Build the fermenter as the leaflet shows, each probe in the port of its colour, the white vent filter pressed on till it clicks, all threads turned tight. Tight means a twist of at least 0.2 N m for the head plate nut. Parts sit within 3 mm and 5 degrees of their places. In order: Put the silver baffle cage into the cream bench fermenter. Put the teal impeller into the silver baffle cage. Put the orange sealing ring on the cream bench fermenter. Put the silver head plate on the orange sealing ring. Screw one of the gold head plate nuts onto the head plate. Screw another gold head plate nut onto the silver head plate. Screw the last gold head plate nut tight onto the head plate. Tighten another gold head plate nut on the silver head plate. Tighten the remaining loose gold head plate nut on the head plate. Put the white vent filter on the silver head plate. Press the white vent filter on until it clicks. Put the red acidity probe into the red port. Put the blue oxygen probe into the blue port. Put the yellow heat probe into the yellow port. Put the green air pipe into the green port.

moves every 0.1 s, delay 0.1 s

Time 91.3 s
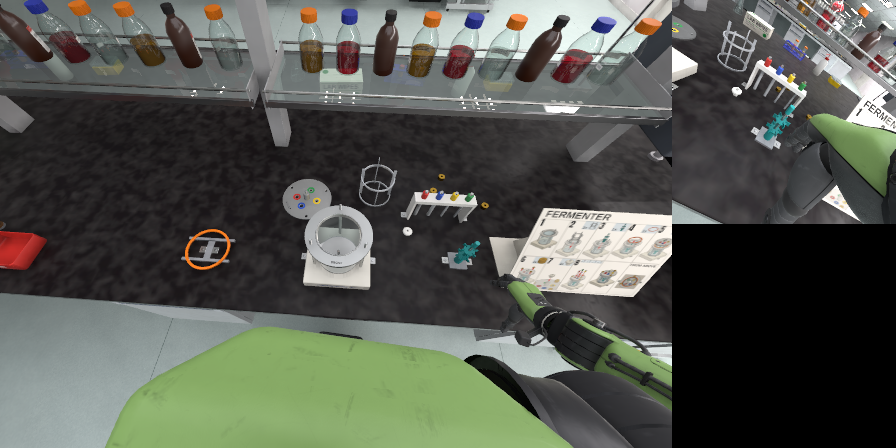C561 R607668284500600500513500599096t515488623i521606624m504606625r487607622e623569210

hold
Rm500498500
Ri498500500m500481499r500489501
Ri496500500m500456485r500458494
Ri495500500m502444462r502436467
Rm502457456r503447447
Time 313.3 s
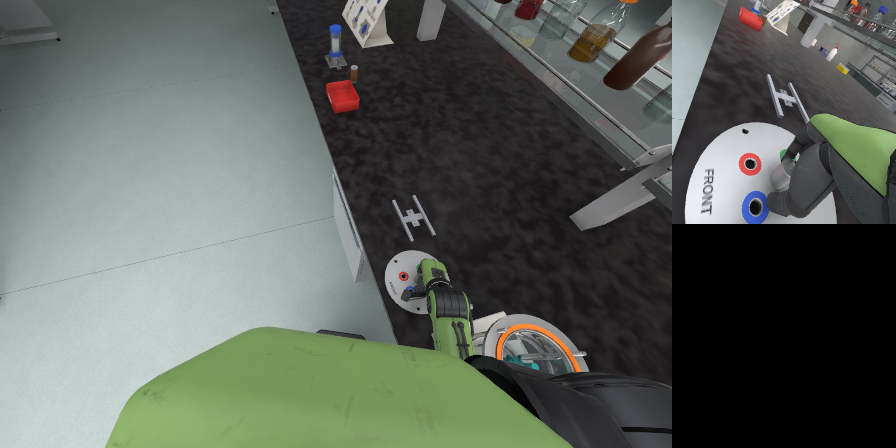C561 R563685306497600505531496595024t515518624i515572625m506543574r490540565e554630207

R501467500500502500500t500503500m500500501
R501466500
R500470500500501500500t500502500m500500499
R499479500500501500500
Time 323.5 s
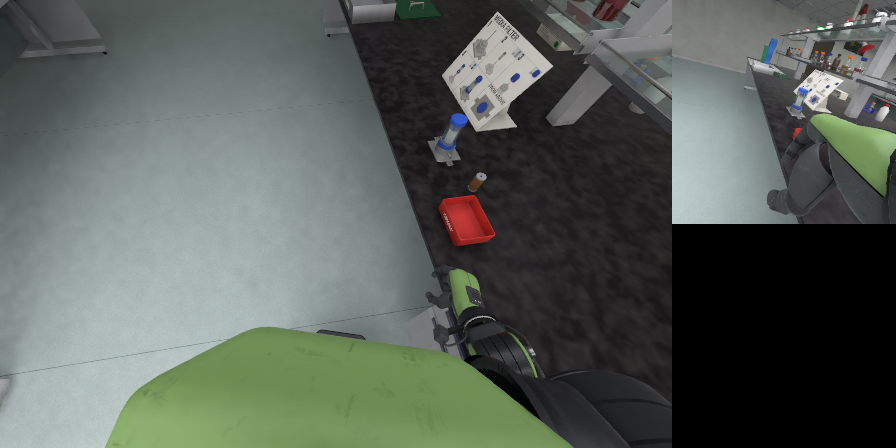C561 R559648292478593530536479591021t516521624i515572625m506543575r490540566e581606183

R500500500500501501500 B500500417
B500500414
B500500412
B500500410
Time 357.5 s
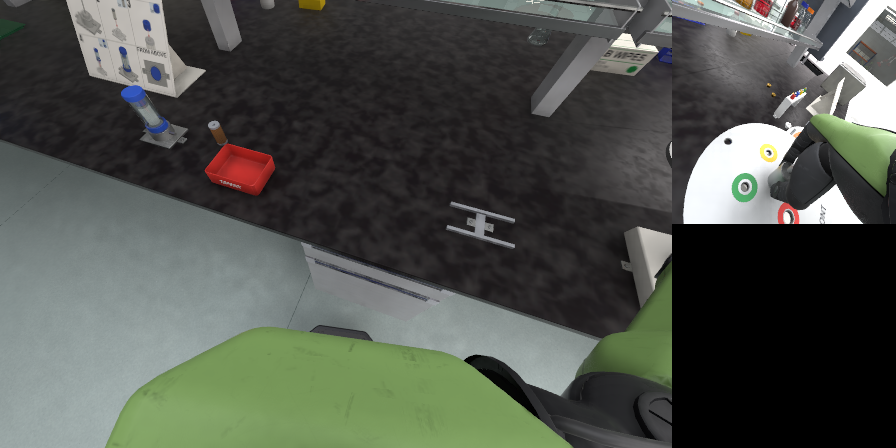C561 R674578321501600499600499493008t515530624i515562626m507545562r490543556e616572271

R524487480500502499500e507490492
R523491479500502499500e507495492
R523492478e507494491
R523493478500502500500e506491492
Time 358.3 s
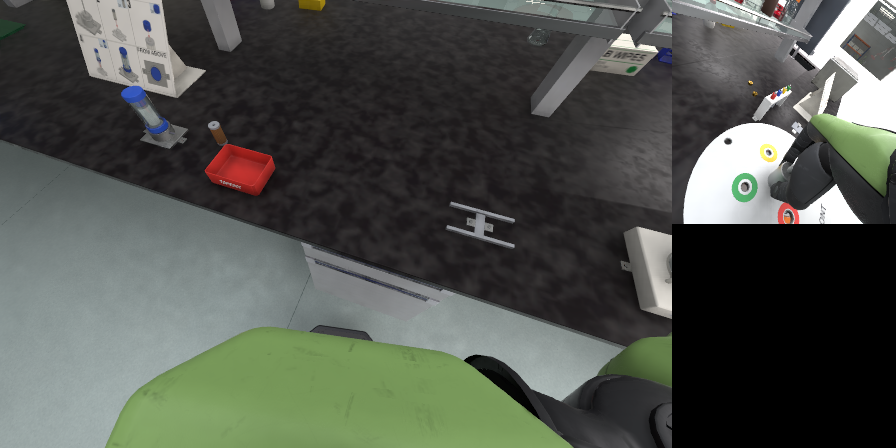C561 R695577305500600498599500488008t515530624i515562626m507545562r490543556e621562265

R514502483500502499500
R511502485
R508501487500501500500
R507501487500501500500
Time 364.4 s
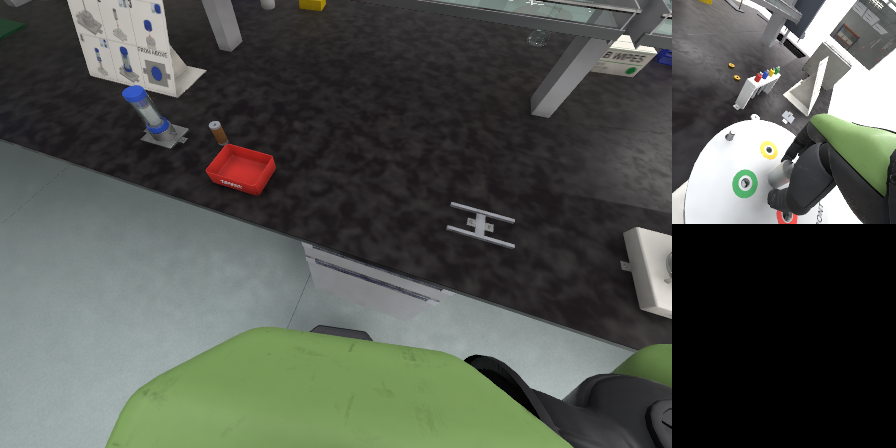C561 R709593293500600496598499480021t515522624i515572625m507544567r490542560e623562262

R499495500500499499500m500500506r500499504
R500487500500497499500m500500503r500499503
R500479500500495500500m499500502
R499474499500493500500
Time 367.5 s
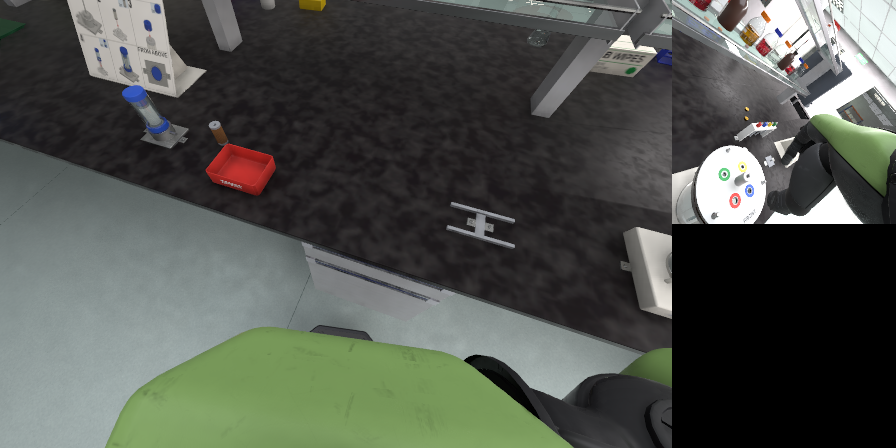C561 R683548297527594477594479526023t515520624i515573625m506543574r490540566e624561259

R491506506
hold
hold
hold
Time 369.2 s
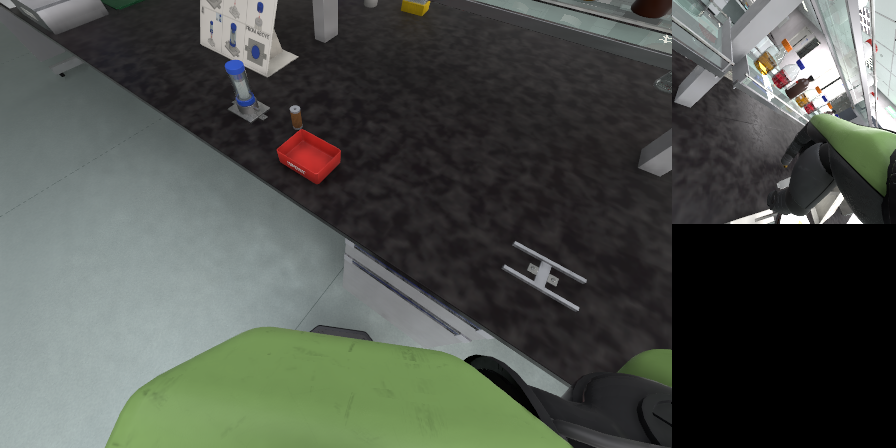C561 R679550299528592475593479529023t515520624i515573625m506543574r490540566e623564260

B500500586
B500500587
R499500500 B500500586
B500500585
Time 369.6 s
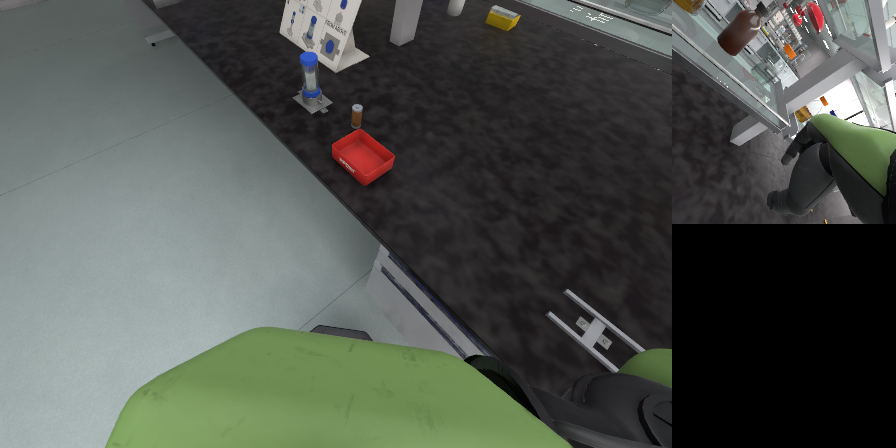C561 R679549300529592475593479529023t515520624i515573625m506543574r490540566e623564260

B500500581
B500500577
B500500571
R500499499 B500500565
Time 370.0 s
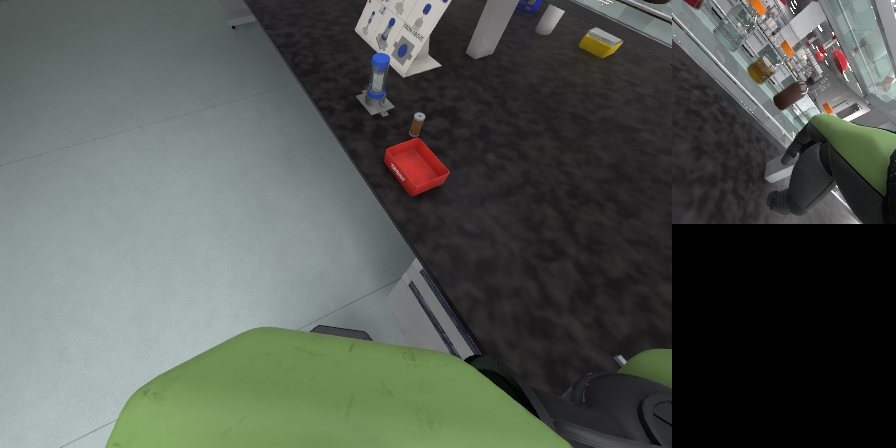C561 R679550300529592475593479529023t515520624i515573625m506543574r490540566e623564260

B500500557
B500500549
R500500499 B500500540
B500500531
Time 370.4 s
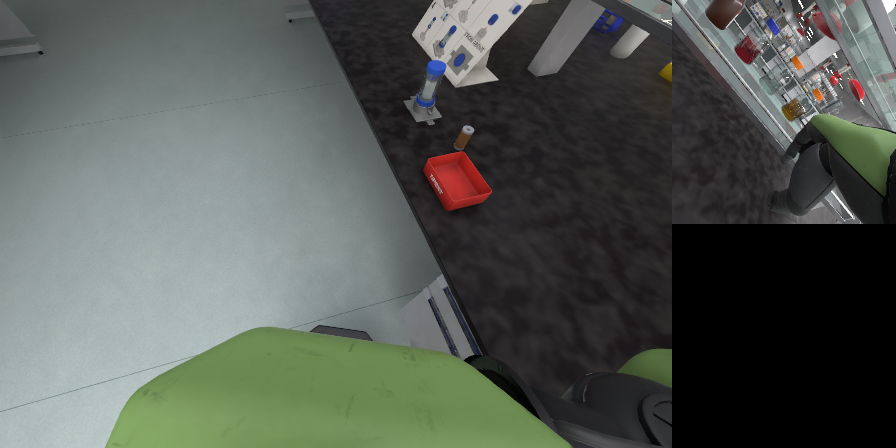C561 R679549299529592475593479529023t515520624i515573625m506543574r490540566e623564259

R500500498 B500500521
R501499498501500500500 B500500511
R501499498500501500500 B498500507
B491500511
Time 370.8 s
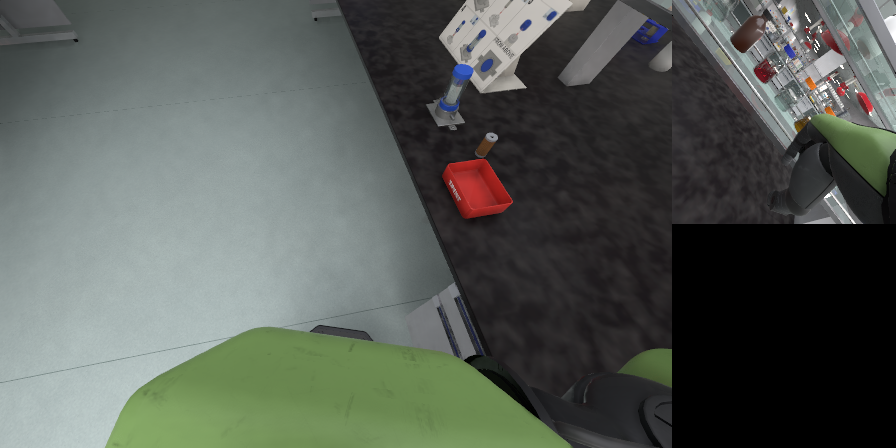C561 R679548299529593475593479529023t515520624i515573625m506543574r490540566e624563260

B482500523
R498500499 B472499536
R498499499 B464498548
R498499500 B457498557
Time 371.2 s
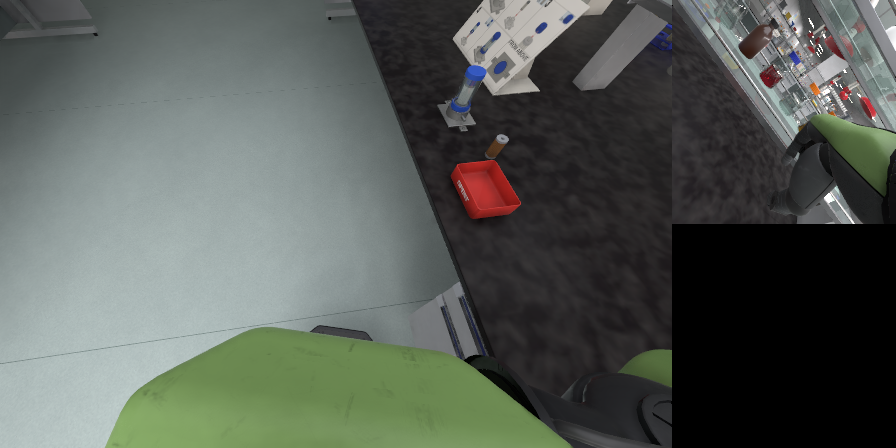C561 R680550299528592474594479528023t515520624i515573625m506543574r490540566e623564259

B450497564
B444496572
R499499500501499500500 B440496578
R499499500 B438495581
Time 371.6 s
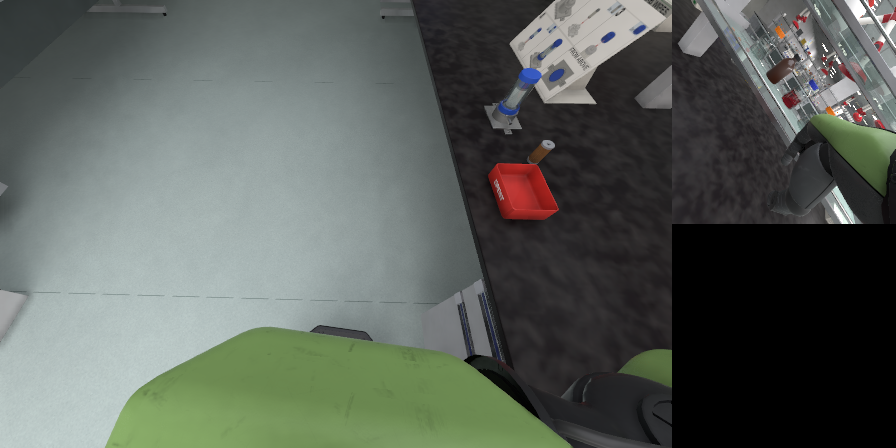C561 R679550299528592474594479529023t515520624i515573625m506543574r490540566e623564259

B436495583
B436495583
R500501500500500500500 B438495579
R500500499 B441496576
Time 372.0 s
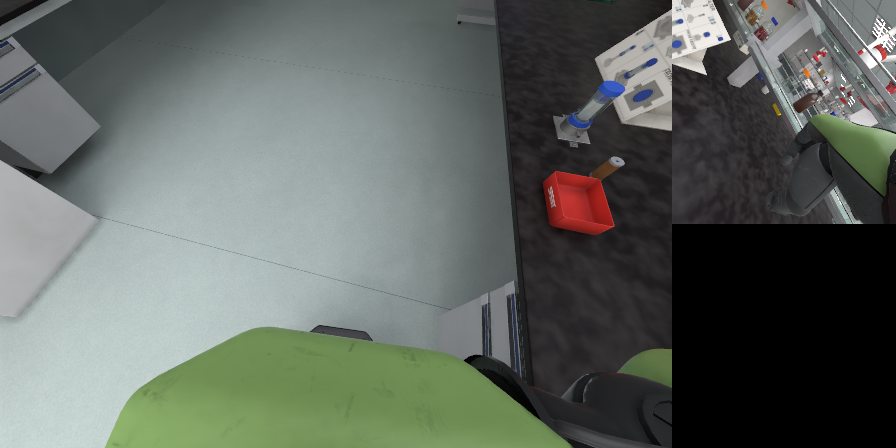C561 R679549300529592475593479529023t515520624i515573625m506543574r490540566e623564259

B445496570
R501500500 B451497563
B458497556
B466498544
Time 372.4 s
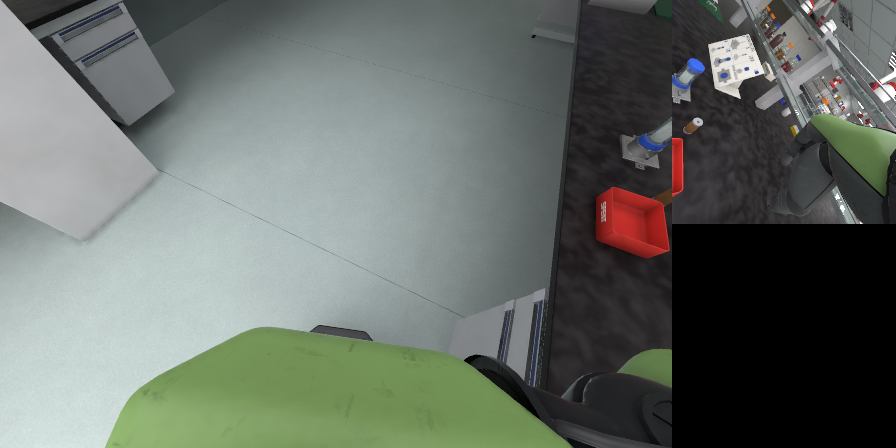C561 R679549300529592475593479529023t515520624i515573625m506543574r490540566e624564260

R501501501 B474499533
B483499520
R501500499 B492499510
R501500499 B495499501
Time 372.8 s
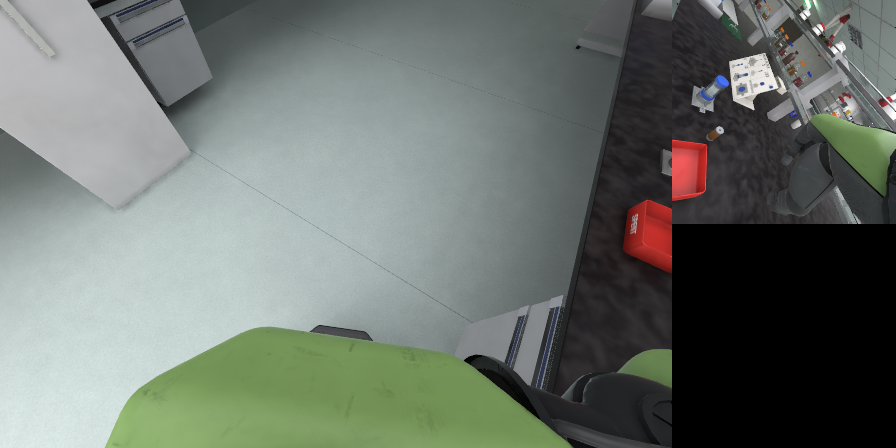C561 R679549299529592475593479529023t515520624i515573625m506543574r490540566e624564260

R501500501500500500500 B491499495
B483499490
B475500484
B467500477
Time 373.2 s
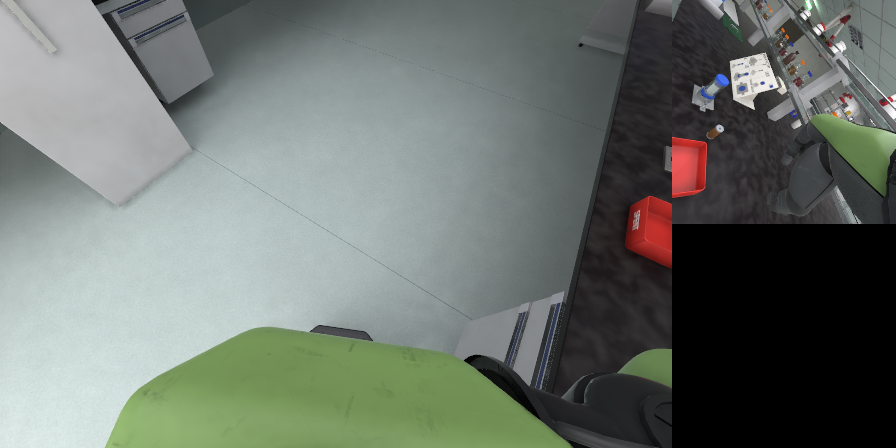C561 R680549299528592475593479529023t515520624i515573625m506543574r490540566e623563258

R500499497 B459501471
B453501468
R500499498 B447502464
B442502461
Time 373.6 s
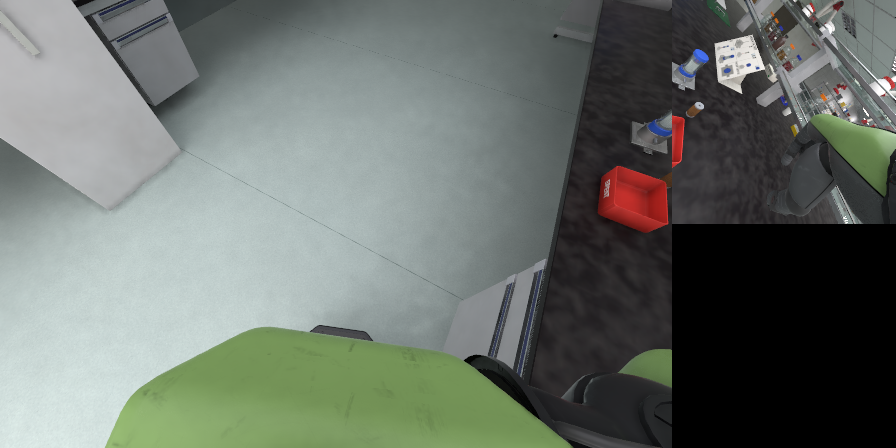C561 R680549299528592475593479529023t515520624i515573625m506543574r490540566e623563259

B436503457
B432503456
B429503454
B426504454
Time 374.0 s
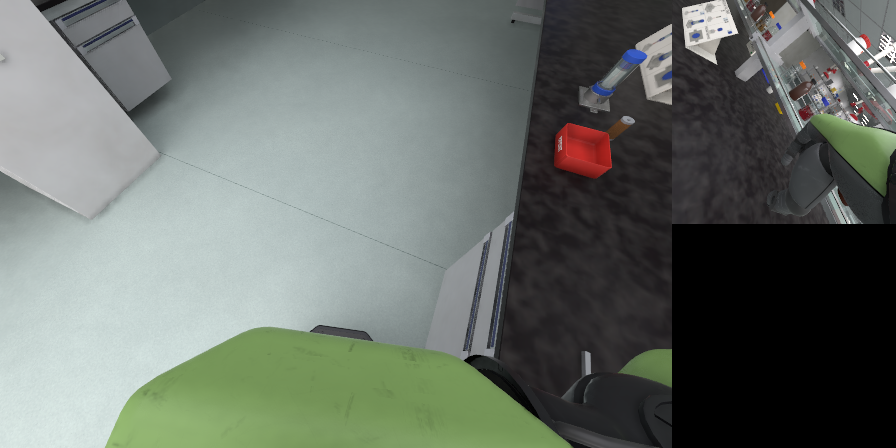C561 R680549299528592475593479529023t515520624i515573625m506543574r490540566e623563259

R499499500 B424504452
B423504453
B423504454
B424504454
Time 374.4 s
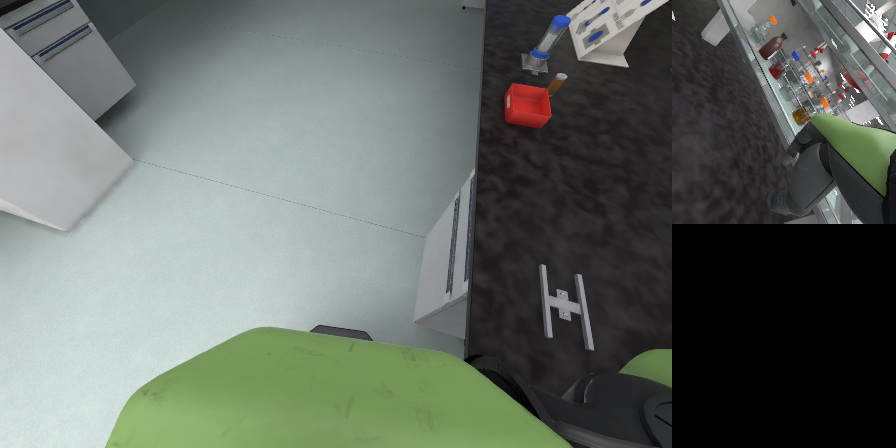C561 R680549299528593475594479529023t515520624i515573625m506543574r490540566e623563259

B426504456
B428504458
B431503460
B435503463
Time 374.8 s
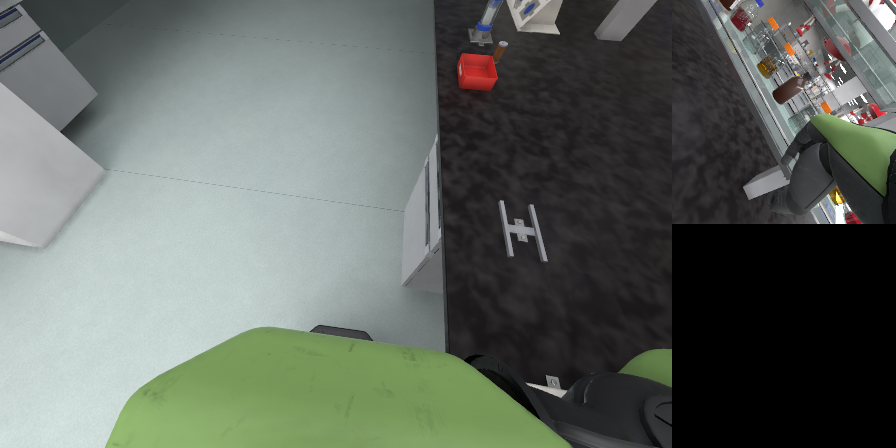C561 R680548299528593475593479529023t515520624i515573625m506543574r490540566e623563260

B440503465
R499500502 B445502468
B451502473
B457502476
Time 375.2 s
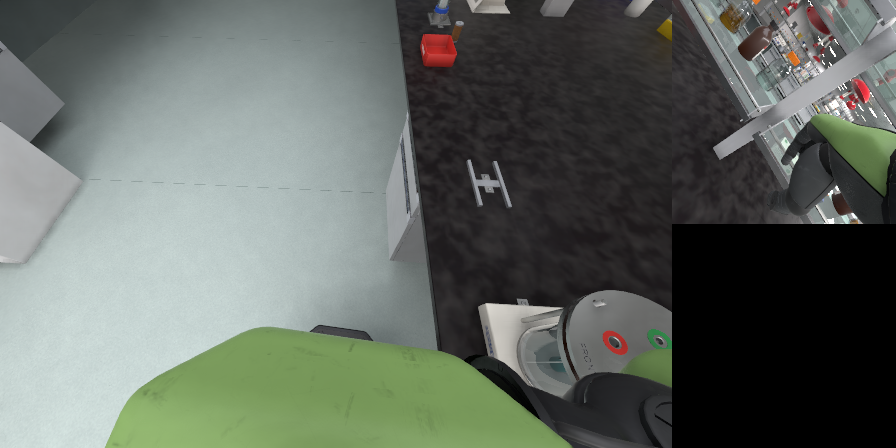C561 R680548299528593475593479529023t515520624i515573625m506543574r490540566e623563260

R499500502 B464501479
B472501485
R499500503 B480501489
R499501504 B487501492
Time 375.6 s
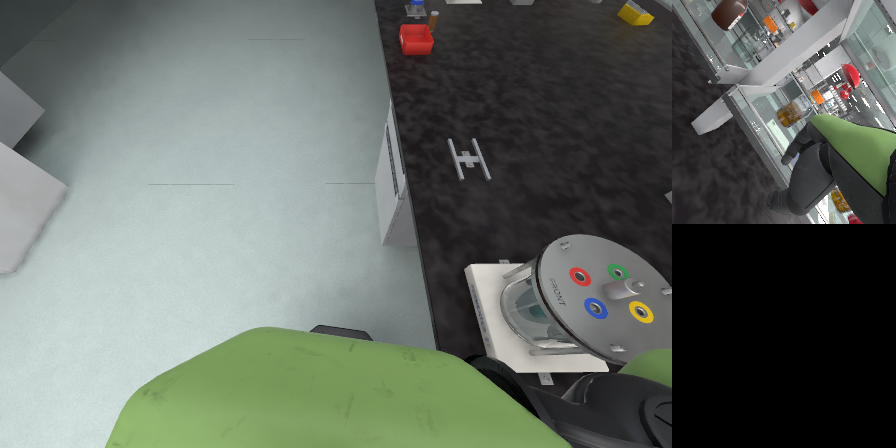C561 R680548299528593475593479529023t515520624i515573625m506543574r490540566e623563260

B495501496
B499501491
B501501480
R500500500 B500501466
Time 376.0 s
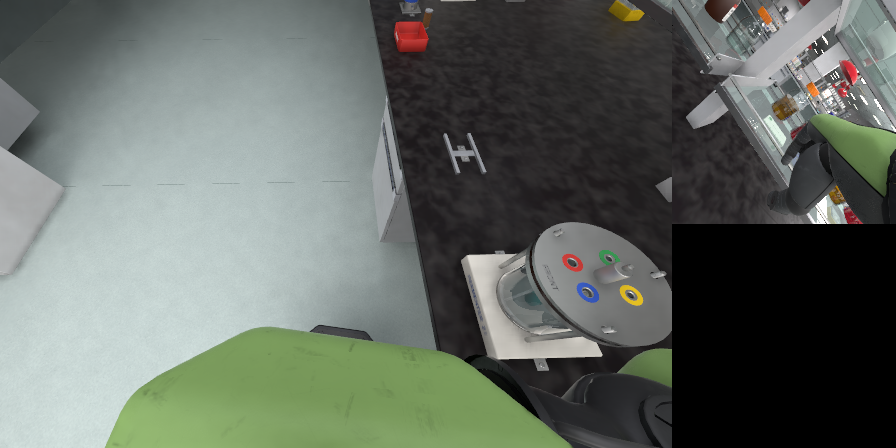C561 R680548299529593475593479529023t515520624i515573625m506543574r490540566e624563260

R501499496 B500501453
B500501443
B501501435
R500499500500501500500 B501501428
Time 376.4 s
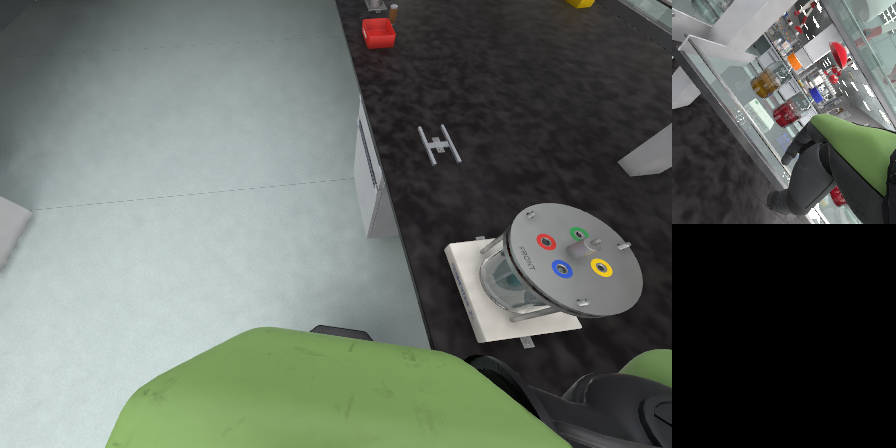C561 R680549299528592475594479529023t515520624i515573625m506543574r490540566e624563259

B500501422
B500501418
B500501418
B501501420
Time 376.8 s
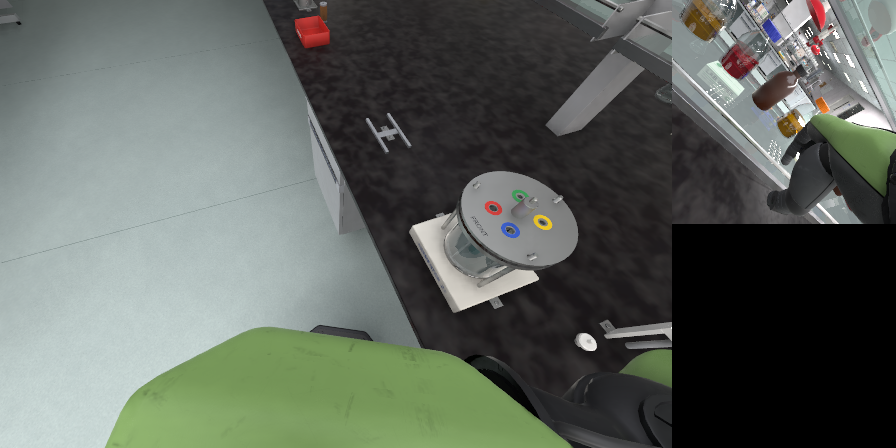C561 R680549298528593475594479528023t515520624i515573625m506543574r490540566e624563259

B501501422
B501501427
B500501433
B500501443
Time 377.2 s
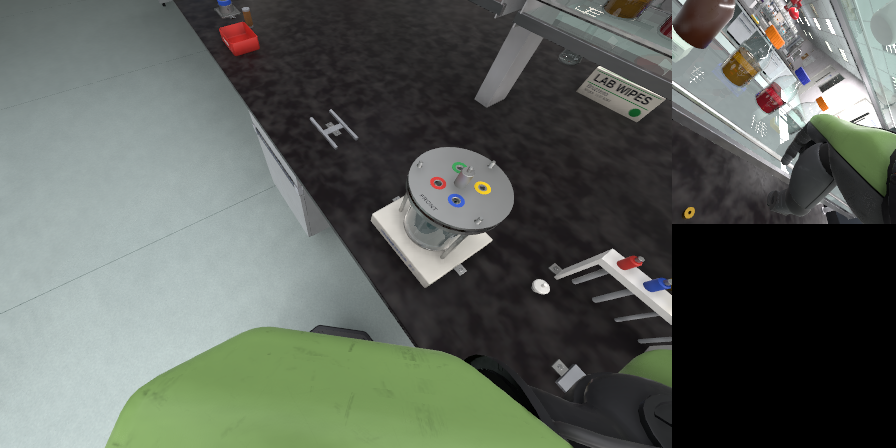C561 R680548298528593475594479528023t515520624i515573625m506543574r490540566e624563259

R499499501 B501501453
B501501466
R498500503 B501501477
R499501502500499500500
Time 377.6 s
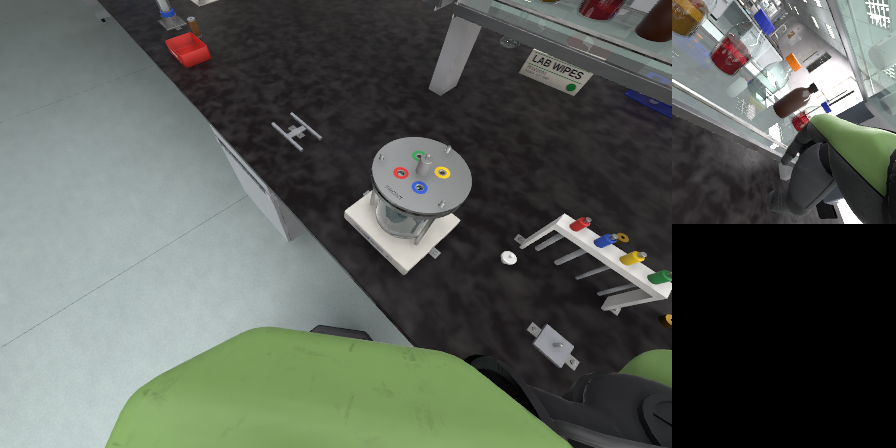C561 R680549299528593475594479528023t515520624i515573625m506543574r490540566e623564259

R499500501
hold
hold
hold
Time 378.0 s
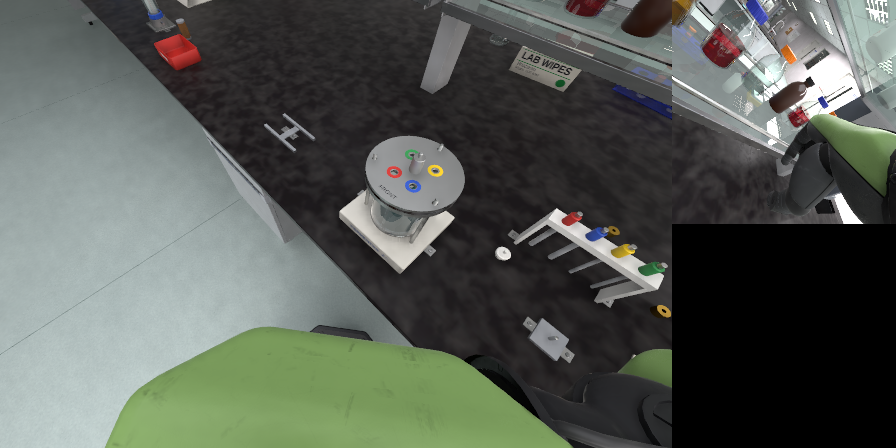C561 R680549299528592475594479528023t515520624i515573625m506543574r490540566e623564259

hold
R500509504499500501500 B500500500
R500520508498501501500
R501533513496501502500
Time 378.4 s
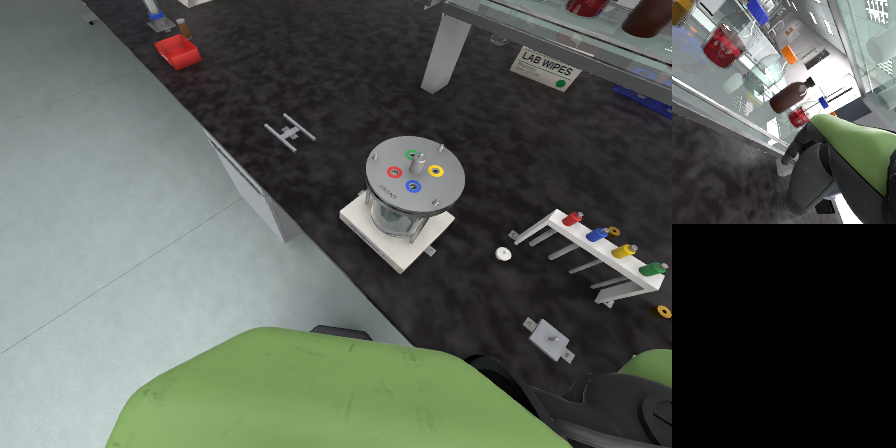C561 R680550299528593474594480528023t515520624i515573625m506543574r490540566e623564260

R502541515495500502500
R501547515495500503500
R500550515496500503500
R499552514496500503500
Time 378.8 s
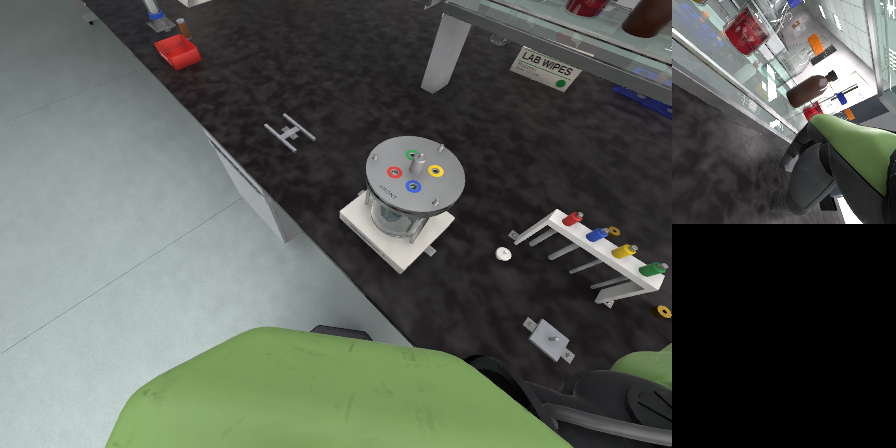C561 R680566305525592468594484529023t515520624i515573625m506543574r490540566e622571260

R499552513497500502500
R499552512497499503500
R499552512498499503500
R499553512499498503500
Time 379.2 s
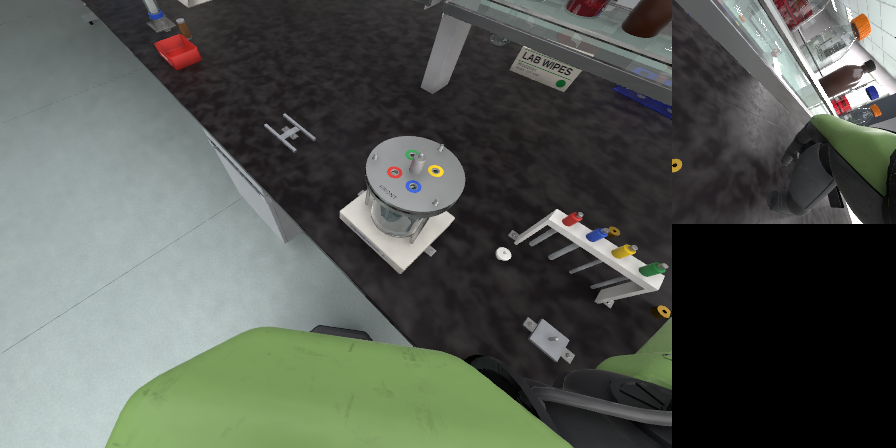C561 R680588310521591464595490530023t515520624i515573625m506543574r490540566e619580260

R500552512499498503500
R503551513500497504500
R507549515502497505500
R511545518503496505500
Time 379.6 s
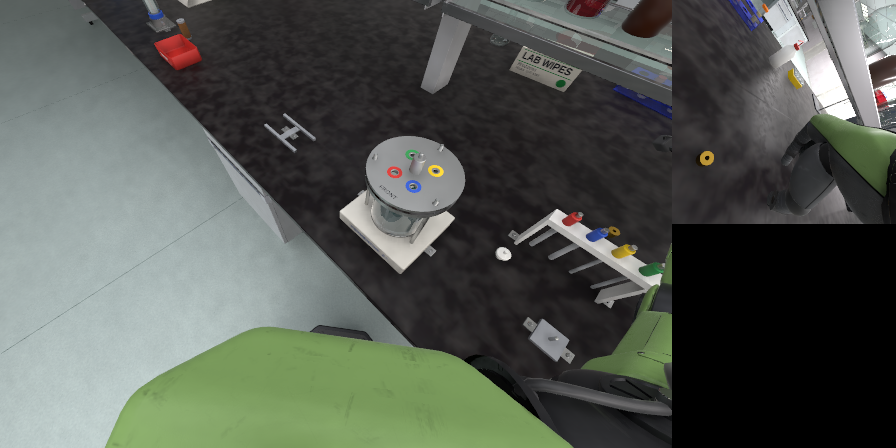C561 R680609314518591463594495533023t515520624i515573625m506543574r490540566e615587262

R513540519504496505500
R511530516504496503500
R508521512504497502500
R505510507
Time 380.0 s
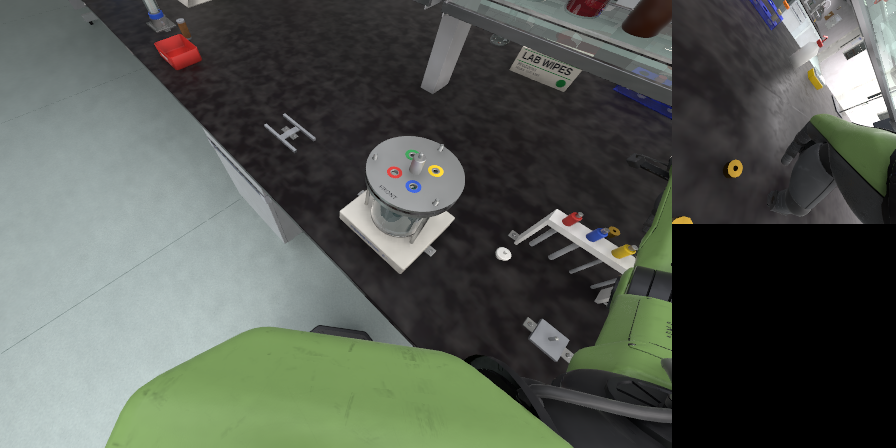C561 R684626321513594467593500537023t515520624i515573625m506543574r490540566e611588268

hold
hold
R500500501
R500500501500500500500
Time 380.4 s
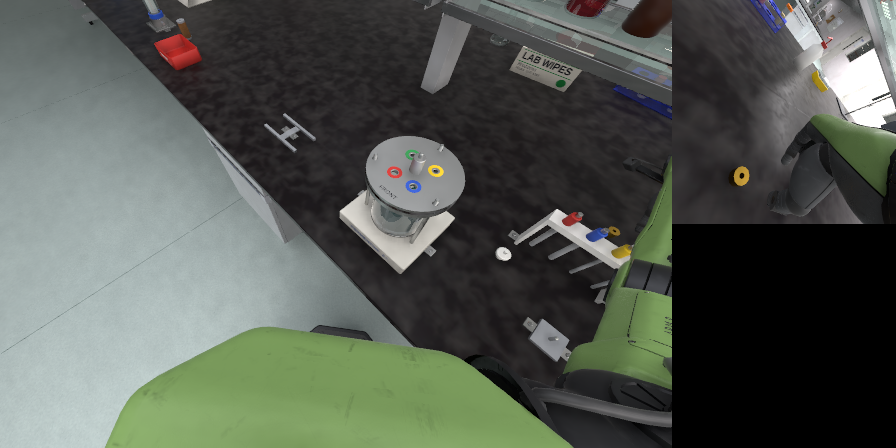C561 R685629323513594470592500539023t515520624i515573625m506543574r490540566e611587270

hold
R500501501
R498507504500498500500
R496515507500495500500
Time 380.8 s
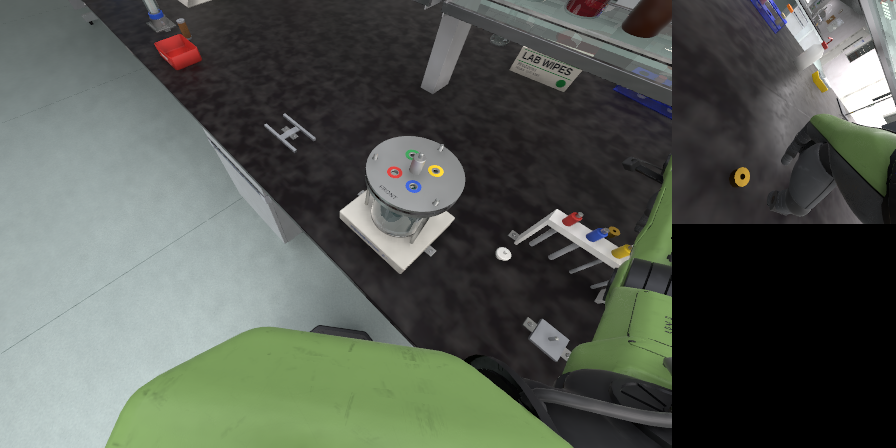C561 R686629323512595470592500539023t515520624i515573625m506543574r490540566e611587270

R495521510500494500500
R496523509500494500500
R497524506500494500500
R498524502500495500500
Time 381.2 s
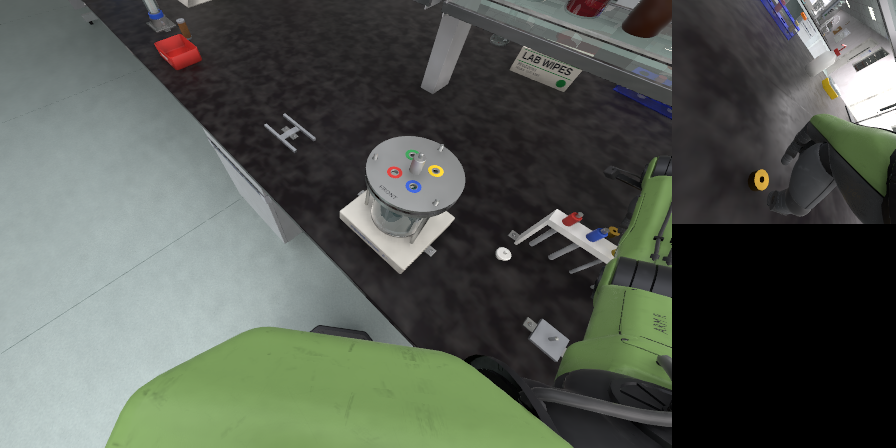C561 R684638327515595471589500546023t515520624i515573625m506543574r490540566e609589271

R500521500500497500500
R500517500500498500500
R500509500
hold
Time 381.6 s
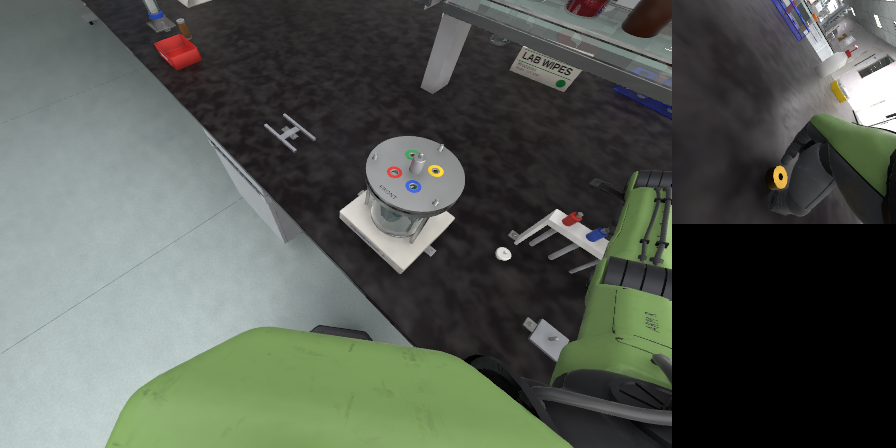C561 R684646327516595472586501550023t515520624i515573625m506543574r490540566e607591272

hold
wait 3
R501500500
hold
hold
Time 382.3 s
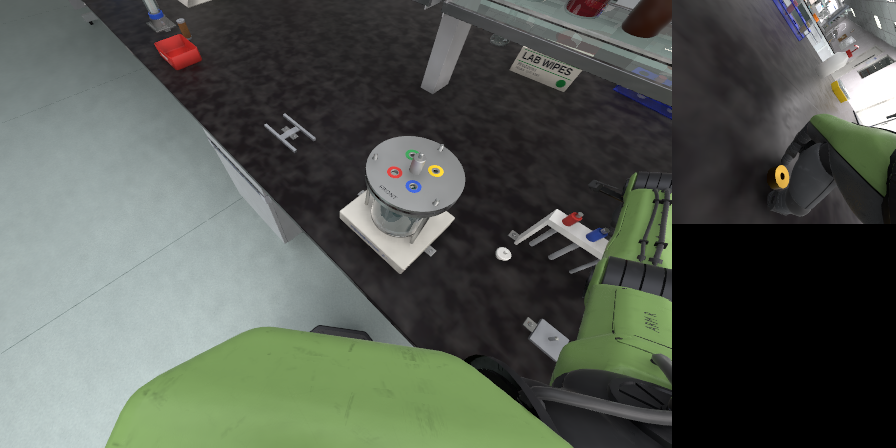C561 R684646327516595472586501550023t515520624i515573625m506543574r490540566e607591272

hold
Rt500505500i500495500
hold
Rt500505500
Rt500504500i500495500
Rt500504500i500495500
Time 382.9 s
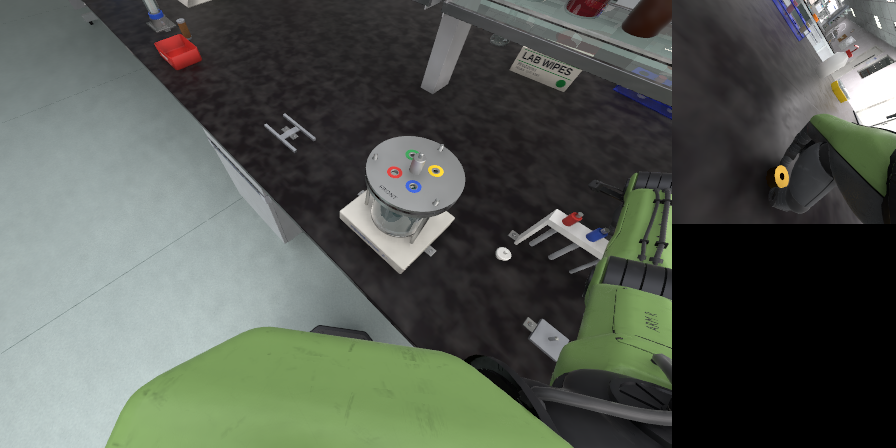C561 R684646327516595472586501550017t515525624i515570625m506543574r490540566e607591272

Rt500504500i500495500
Rt500505500i500494500
Rt500501499i500498499
R500500500500500500500t500506498i500493498m500500499r500500499
Rt501511497i502489497m501500497r500500497
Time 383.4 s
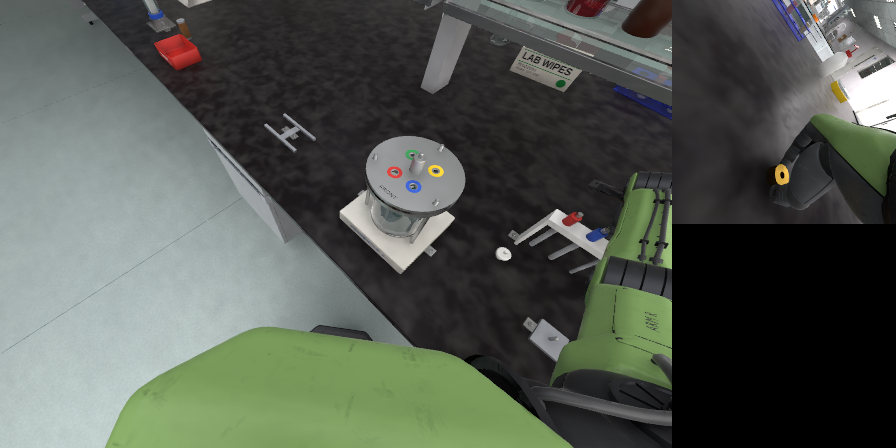C561 R684646327516595472586500550012t515528625i515566626m506543574r490540566e607591272

Rt501513496i502487496
Rt501513497m500500497r500500497
Rm500500497r500500497
Rm500500497
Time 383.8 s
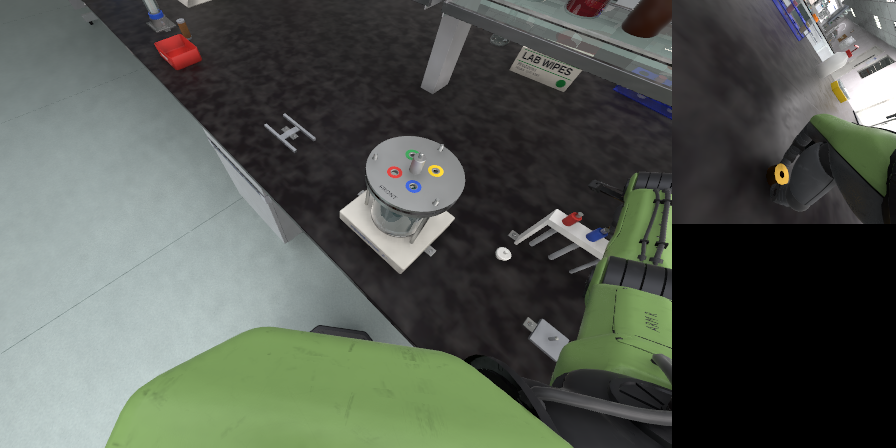C561 R684646327516595472586500550010t515529624i516564625m506543571r490540562e607591272

R499496501m500500497r500500497
R498491501500501499500
R498484500500502499500m500500497r500501497
R499479500500503499500
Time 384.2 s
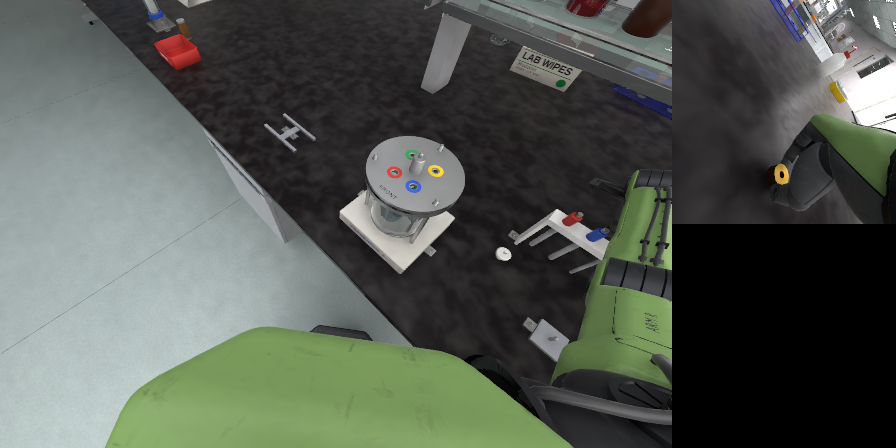C561 R684644327516595472587500550010t515529624i516564625m506544568r490540559e607591272

R500475500500503500500
R500476500500503500500m500500497r500501499
R500482500
R500491500500501500500
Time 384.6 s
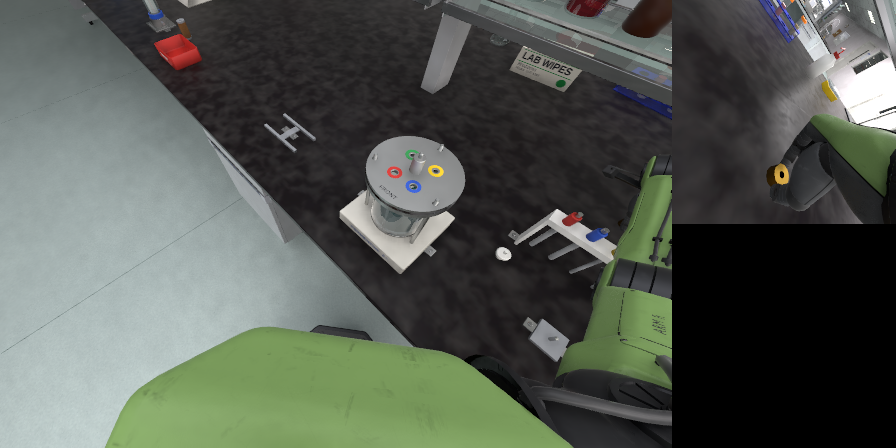C561 R684635327516595471589499546010t515529624i516564625m507544564r490542557e609590271

Rm500501499r499501499
hold
hold
R494490500499500499500
R489478499498501499500
